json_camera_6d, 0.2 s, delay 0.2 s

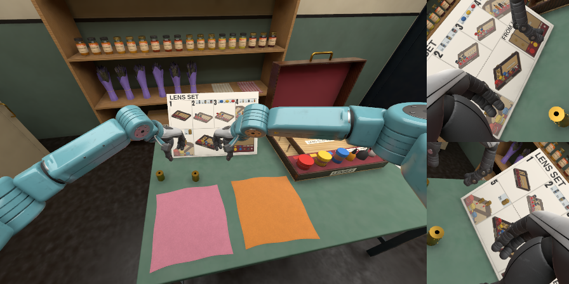R 36 38 605, 0 74 67, -55 -56 62, 48, tips 15 15 124, 21 79 125, 4 78 125. L -138 38 605, 0 74 67, -42 61 -68, 48, tips 15 -15 124, 21 -78 126, 4 -78 125. Base. Head -5 42. Camera 596, 0 -74 -67
{"right": {"position": [0.036, 0.038, 0.605], "rotation": [-0.838, 0.367, -0.403, -0.545, -0.564, 0.620], "gripper": 0.048, "thumb": [0.015, 0.015, 0.124], "index": [0.021, 0.079, 0.125], "middle": [0.004, 0.078, 0.125]}, "left": {"position": [-0.138, 0.038, 0.605], "rotation": [0.909, 0.280, -0.310, -0.418, 0.607, -0.676], "gripper": 0.048, "thumb": [0.015, -0.015, 0.124], "index": [0.021, -0.078, 0.126], "middle": [0.004, -0.078, 0.125]}, "base": [0.000, 0.000, 0.000], "head": [-0.086, 0.734]}

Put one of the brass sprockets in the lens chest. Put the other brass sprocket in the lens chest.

{"right": {"position": [0.036, 0.038, 0.605], "rotation": [-0.838, 0.367, -0.403, -0.545, -0.564, 0.620], "gripper": 0.048, "thumb": [0.015, 0.015, 0.124], "index": [0.021, 0.079, 0.125], "middle": [0.004, 0.078, 0.125]}, "left": {"position": [-0.138, 0.038, 0.605], "rotation": [0.909, 0.280, -0.310, -0.418, 0.607, -0.676], "gripper": 0.048, "thumb": [0.015, -0.015, 0.123], "index": [0.021, -0.078, 0.126], "middle": [0.004, -0.079, 0.125]}, "base": [0.000, 0.017, 0.001], "head": [-0.084, 0.733]}
